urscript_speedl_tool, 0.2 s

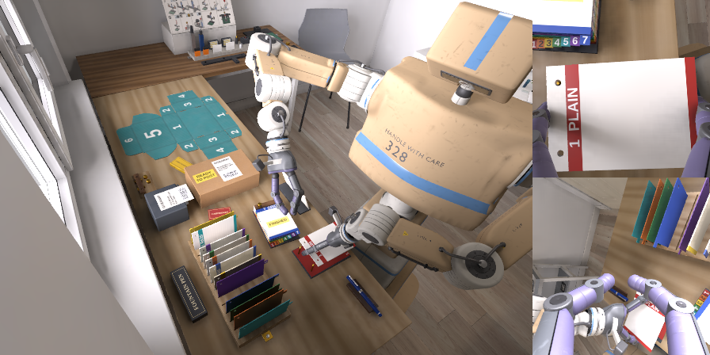R 100 627 490, 21 70 -68, -58 65 49, 14, tips 0 -16 146, 0 15 146. L 247 856 538, -20 92 34, 87 1 49, 126, tips 0 80 141, 0 -80 142. Base. Camera 914, 5 72 69, 100 -7 0

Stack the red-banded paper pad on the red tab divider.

speedl(in_tool([0.000, -0.001, 0.001, 0.00, 0.00, 0.00]), a=5) # right
rq_move(227) # right
set_thumb([0.000, 0.000, 0.000]) # right
set_index([0.000, 0.000, 0.000]) # right
speedl(in_tool([-0.007, -0.038, 0.032, 0.00, 0.00, 0.00]), a=5) # left
rq_move(0) # left
set_thumb([0.000, 0.000, 0.000]) # left
set_index([0.000, 0.000, 0.000]) # left
set_base([0.000, 0.000, 0.00])
